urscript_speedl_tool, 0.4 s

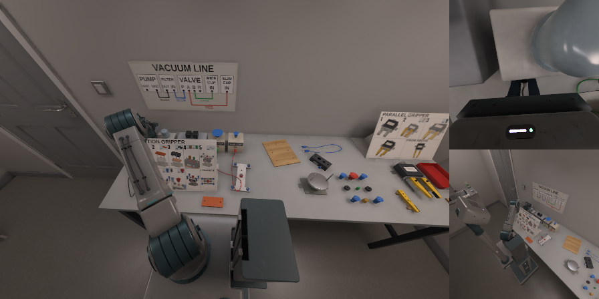R -420 742 668, 10 98 17, 99 -10 -5, 14. Base. Head -87 48. Camera 789, 0 75 66, 100 0 0

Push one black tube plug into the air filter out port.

speedl(in_tool([0.016, 0.003, 0.004, 0.00, 0.00, 0.00]), a=5)
rq_move(255)
set_base([0.000, 0.000, 0.000])
set_head([0.00, 0.00])
